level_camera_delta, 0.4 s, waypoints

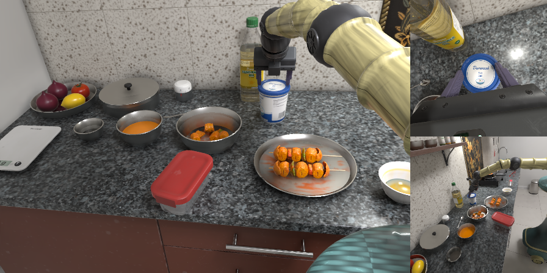R 170 455 943, 8 89 45, 99 0 -17, 72. Camera 583, -4 56 83, 100 8 0

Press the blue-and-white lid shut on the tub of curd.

R500501500498500500500
